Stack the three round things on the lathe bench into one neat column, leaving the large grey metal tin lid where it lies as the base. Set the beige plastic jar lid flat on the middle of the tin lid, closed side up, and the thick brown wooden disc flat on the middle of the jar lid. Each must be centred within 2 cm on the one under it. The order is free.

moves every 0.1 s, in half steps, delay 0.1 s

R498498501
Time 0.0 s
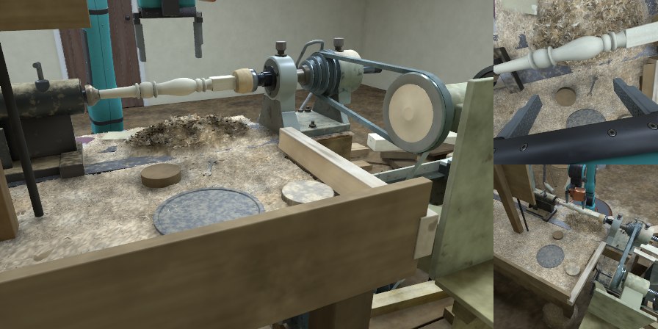C522 R459526462500600500592500539110

R505498496497496500500
R513498487495490497500
R524498473491482495500
R534500460485476491500
R546504448483470491500
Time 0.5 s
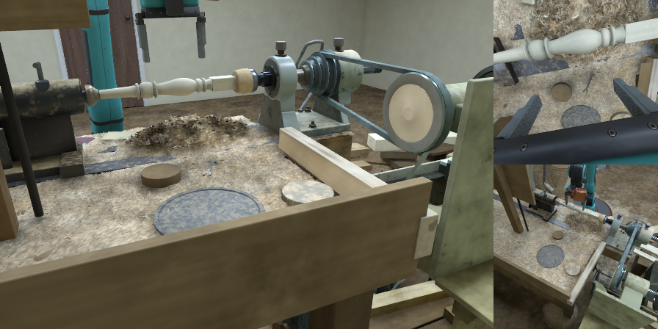C522 R462526459502600496589500546110

R554506442481466489500
R558510438482462487500
R560512437483460485500
R560516434485460484500
R562518433486460486500
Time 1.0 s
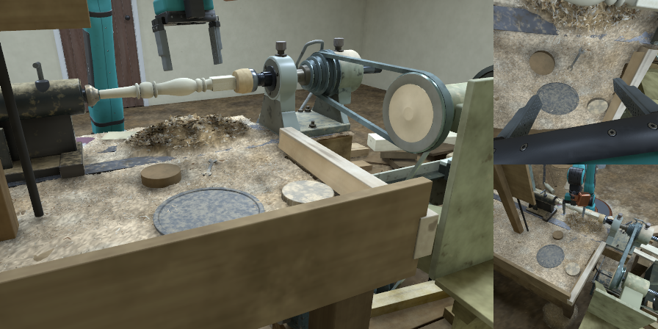C522 R475528446514598486573500569110

R563524432489460486500
R563524432489460486500
R565530430492460486500
R565532430492458486500
R568538431494458487500
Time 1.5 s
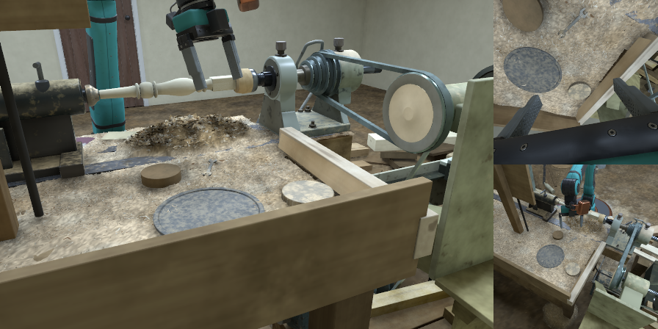C522 R490534430528595484548500588110

R569544430494458487500
R569550430497458487500
R571556428497456487500
R572564433498458488500
R574572436498458491500
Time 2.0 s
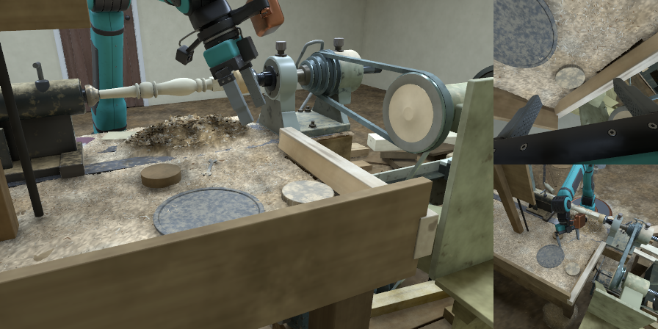C522 R506545414541591494516500599110

R569576448499464493500
R560572460499472496500
R544560478499482496500
R530542489499488498500
R514526499
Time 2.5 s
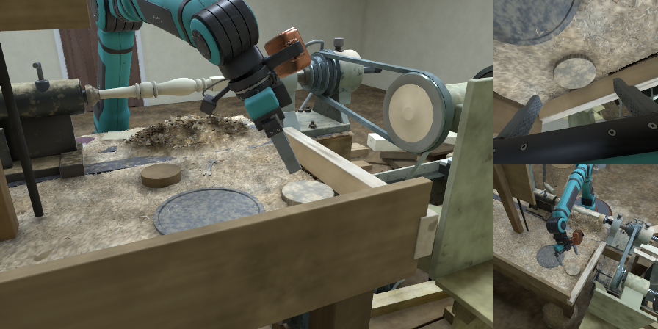C522 R520562404545589503493500600110

hold
hold
hold
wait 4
R496494501
hold
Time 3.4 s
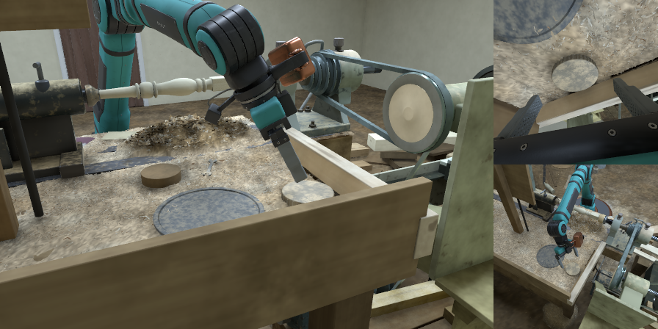C522 R521564404545589504491500600110

hold
hold
hold
R504508502
R511522501
R520540502
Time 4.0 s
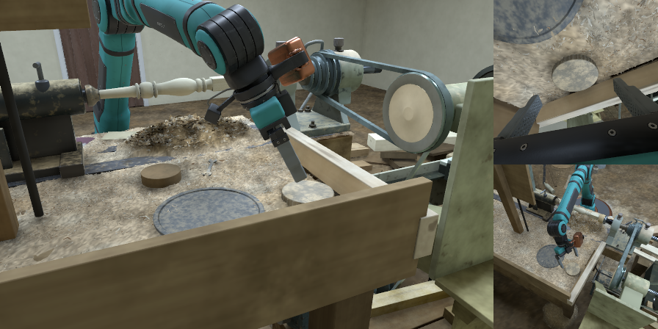C522 R521565404545589504491500600110

R522550503
R524552504
R522546503
R518536503
R512526503
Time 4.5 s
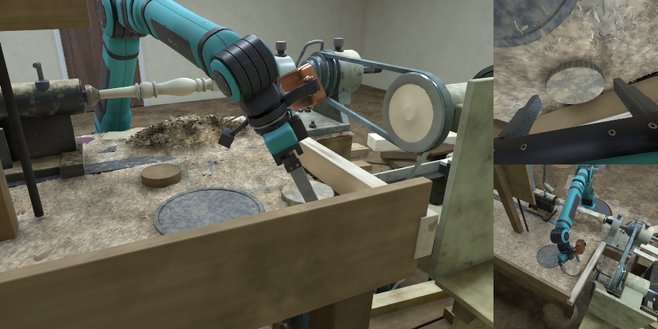C522 R527576404545589504491500600110

R508514504
R504506502
hold
hold
R497496500502500499460
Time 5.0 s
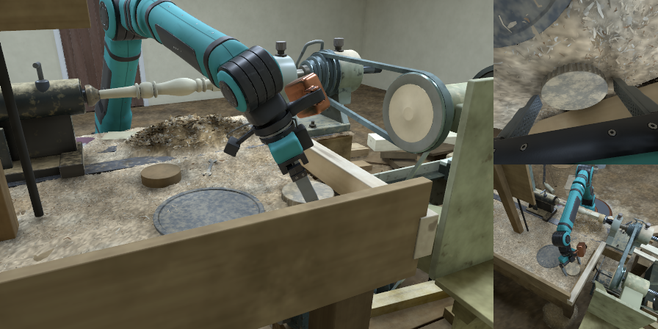C522 R528579405545589504491500600110

R497496500502500499460
R497498500500500500460
R498498501500500500490
R498498501500500500490
R498498501500500500490
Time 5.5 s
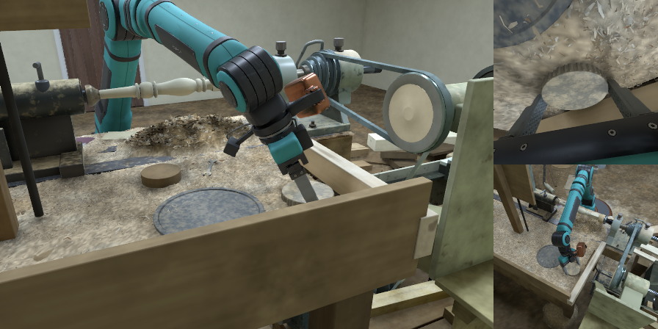C522 R528579404545589504491500600093

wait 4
R489486499500502500500
R479476493500506500500
R463464489499514498500
R452460485499522498500
R442460482499530498500
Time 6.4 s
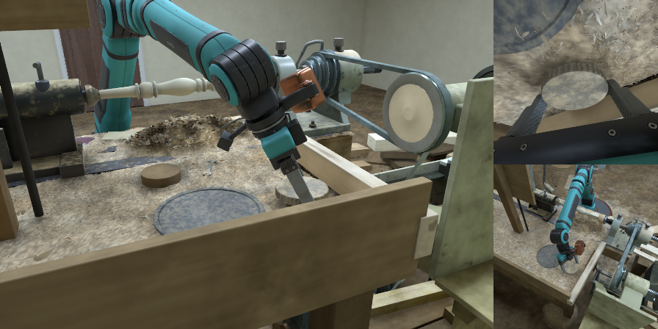C522 R524576403545589502496500600093

R438466480500536500500
R437476479500540500500
R439480482500542500500
R441486483498542501500
R441488483498542501500
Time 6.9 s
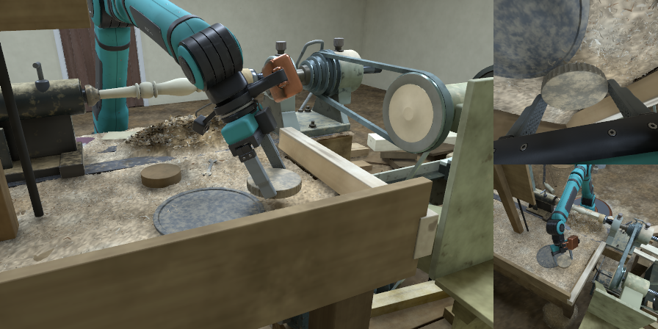C522 R511570398544589489525499597093

R442494482498540501500
R443494484500540500500
R443498484500540500500
R442500485500542500500
R440502486498542501500
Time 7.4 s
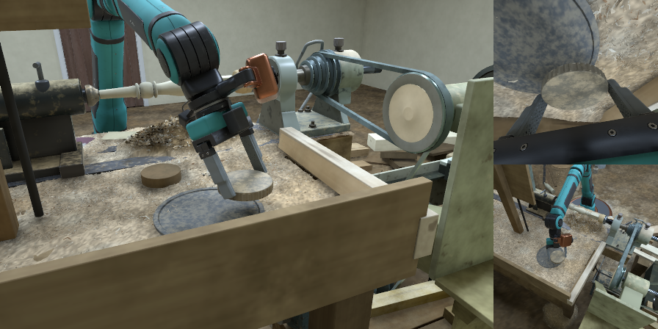C522 R499569394538589476554499584093

R440506486498540501500
R444506488498534501500
R451508490500528500500
R464508493500520500500
R473508496500514500500
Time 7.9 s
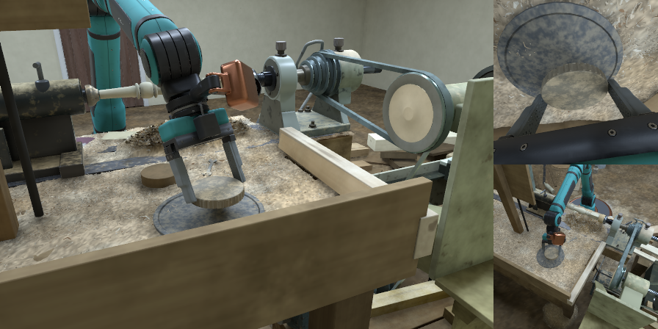C522 R487571391530589466575500566093

R483504498
hold
hold
hold
R500508500
R500518500
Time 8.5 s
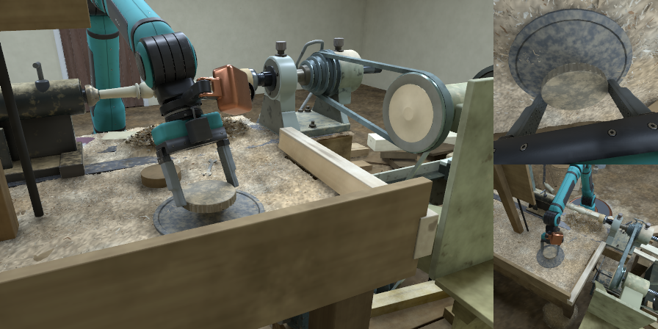C522 R484572391529589465578500563093

R500526500
R498524501
R498518501
R498512501
hold
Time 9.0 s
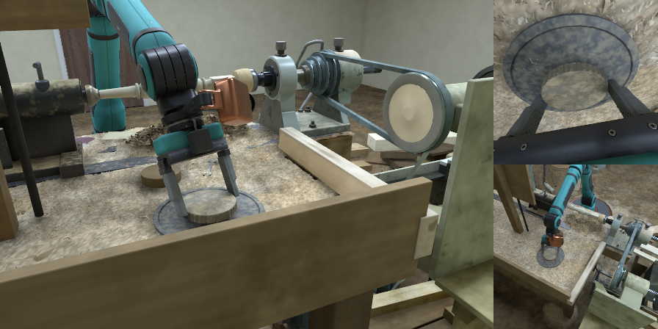C522 R484577391529589465578500563093

hold
R498502501500500500517
hold
hold
hold
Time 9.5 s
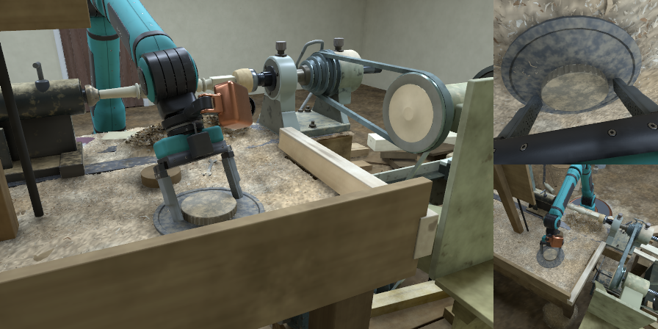C522 R484578390529589465578500563110

R498494501
R497482505500502500500
R492466509500508500500
R483450521501516502500
R475444530501524502500
R467444542502530503500
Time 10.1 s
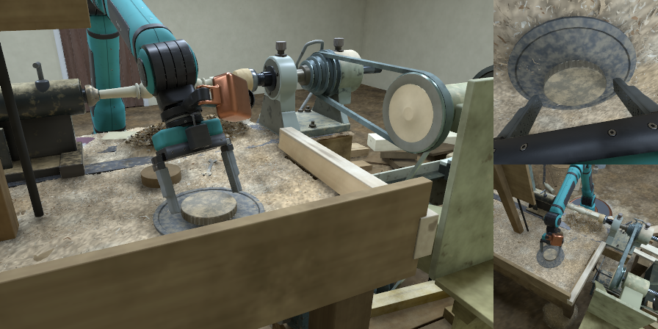C522 R483574392527589464580500560110

R463452547504536502500
R461460551504538502500
R460470552504540502500
R457476555504540502500
R455482556504540502500
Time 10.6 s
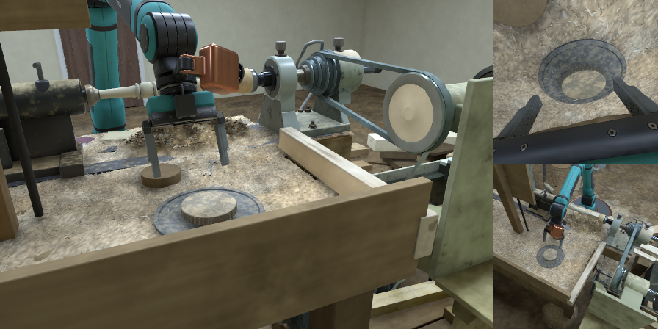C522 R476564402516591461593500536110

R455486559504538502500
R453488560504538502500
R451490564506540501500
R451494567506540501500
R453498566506534501500
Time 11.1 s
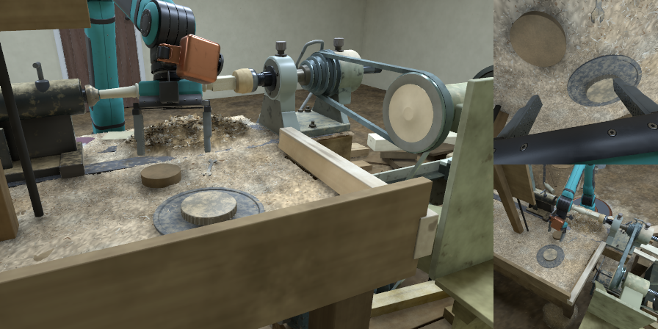C522 R466562415503592461600500506110

R455502562504528502500
R463502550503520500500
R473502537503514500500
R486502521
R493500508
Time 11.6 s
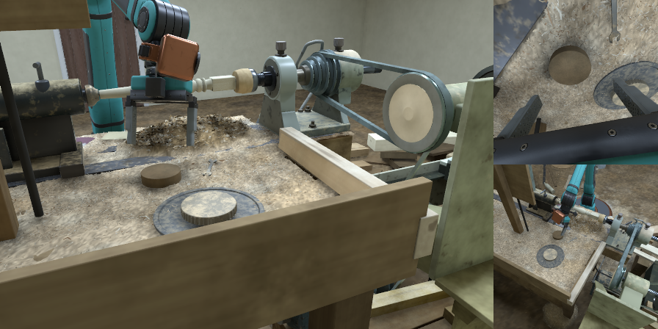C522 R457562427495593464599500485110

hold
hold
R497510500
R499526498
R496544495
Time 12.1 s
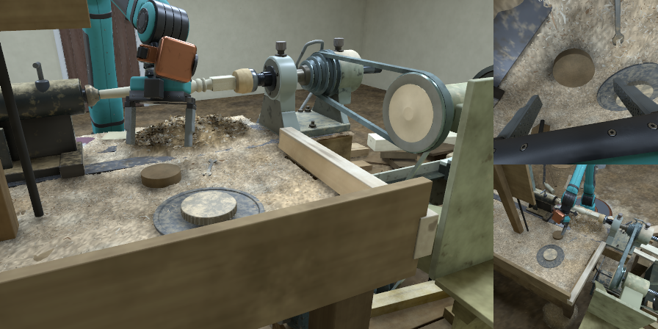C522 R456564428494593465599500484110

R498552494
R497552492
R498550494
R498540497
R498528497
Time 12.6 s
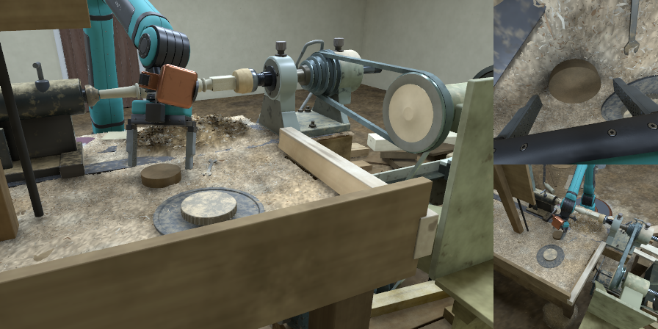C522 R456575426494593465599500484110

R497516500
hold
R498502501
hold
R500498500500500500460
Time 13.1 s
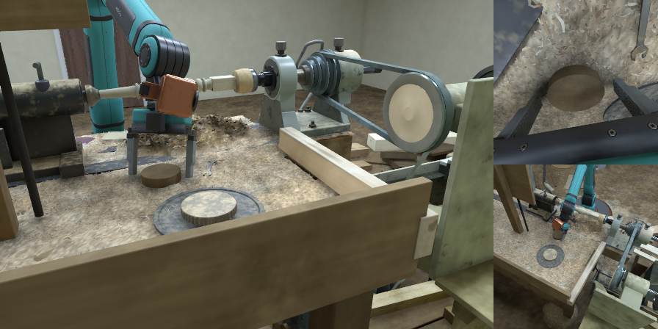C522 R456579426494593465599500485110

R498498501500500500460
R498498501500500500460
R498498501500500500460
R498498501500500500490
R498498501500500500490
R498498501500500500490
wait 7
R500498503
hold
hold
R502486499500498500500
R505472493500496500500
